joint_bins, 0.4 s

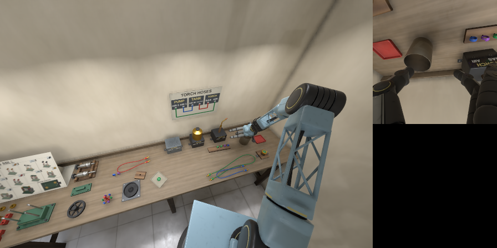R joints 14 54 6 95 -140 -10 24, 873 -86 956, 43 11 -90, -28 96 -1, 97, tips 0 -63 176, 30 121 160, 0 57 178, -30 125 157. Torso joints 675. Base. Head 15 45. Camera 19 225 1829, 68 19 -71, 27 -96 0

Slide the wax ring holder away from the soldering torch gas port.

130 123 143 147 134 123 72 137 128 131 128 128 127 129 128 125 128 128 128 128 127 128 128 128 128 128
